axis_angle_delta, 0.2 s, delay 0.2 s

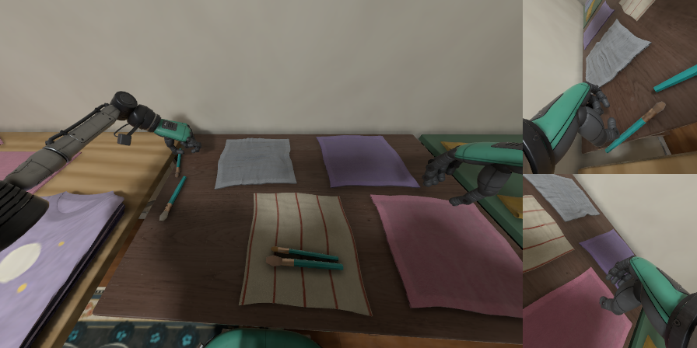R 446 -369 902, 0 -1 -100, 94 35 0, 35, tips 15 22 124, 21 72 125, 4 72 125, -12 73 122, -28 75 109. L 678 277 799, 18 0 -98, -15 99 -3, 12, tips 17 -28 107, 17 -67 108, 7 -44 74, -10 -41 63, -22 -40 57. Base. Head 3 32. Camera 210 -19 1194, 68 6 -73, 5 -100 -3

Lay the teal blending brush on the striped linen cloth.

right position: 0.0 0.0 0.0; rotation: -0.23 0.84 0.49 0.1; gripper: 3.6; thumb: 0.0 0.0 0.0; index: 0.0 0.0 0.0; ring: 0.0 0.0 0.0; little: 0.0 0.0 0.0
left position: -2.0 3.1 -0.3; rotation: -0.21 0.22 0.95 7.6; gripper: 1.3; thumb: 0.0 0.0 0.0; index: 0.0 0.0 0.0; middle: 0.0 0.0 0.0; ring: 0.0 0.1 0.2; little: 0.0 0.1 0.2
base: 0.0 0.0 0.0
